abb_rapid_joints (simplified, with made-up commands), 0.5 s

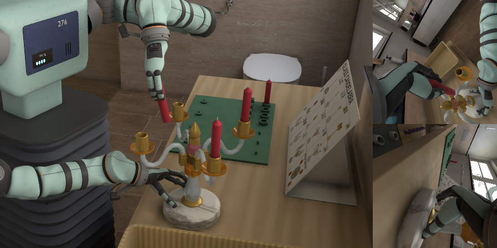R joints 40 29 -69 94 4 -27 -4, 469 36 37, 80 14 -59, -12 99 8, 78, tips 3 -5 104, 13 87 105, 3 84 106. L joints 82 35 -49 110 100 -107 60, 440 -15 345, 11 16 -98, -56 82 7, 12, tips 12 -26 104, 20 -49 105, 5 -52 105. Torso joints 289. Base. Camera 1036 -834 818, -47 74 -48, 84 55 2
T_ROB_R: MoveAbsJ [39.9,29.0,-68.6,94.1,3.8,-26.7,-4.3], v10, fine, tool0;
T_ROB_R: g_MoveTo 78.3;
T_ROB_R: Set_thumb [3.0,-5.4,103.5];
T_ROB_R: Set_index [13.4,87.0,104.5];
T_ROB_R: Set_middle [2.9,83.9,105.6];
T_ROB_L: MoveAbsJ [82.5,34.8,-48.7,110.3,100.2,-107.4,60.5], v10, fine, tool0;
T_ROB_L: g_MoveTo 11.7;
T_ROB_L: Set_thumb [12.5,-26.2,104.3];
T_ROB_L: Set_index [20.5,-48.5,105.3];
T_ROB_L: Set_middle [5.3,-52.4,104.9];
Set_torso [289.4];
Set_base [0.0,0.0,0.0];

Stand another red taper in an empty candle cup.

T_ROB_R: MoveAbsJ [39.7,28.5,-68.9,92.4,3.5,-25.9,-4.4], v20, fine, tool0;
T_ROB_R: g_MoveTo 74.6;
T_ROB_R: Set_thumb [12.9,-3.4,105.3];
T_ROB_R: Set_index [18.0,82.9,106.1];
T_ROB_R: Set_middle [3.1,84.1,105.6];
T_ROB_L: MoveAbsJ [86.9,25.5,-51.2,106.0,99.6,-106.8,58.8], v150, fine, tool0;
T_ROB_L: g_MoveTo 0.0;
T_ROB_L: Set_thumb [13.7,-40.1,100.1];
T_ROB_L: Set_index [19.0,-42.3,103.1];
T_ROB_L: Set_middle [4.9,-44.8,101.5];
Set_torso [290.9];
Set_base [0.2,-0.1,0.0];
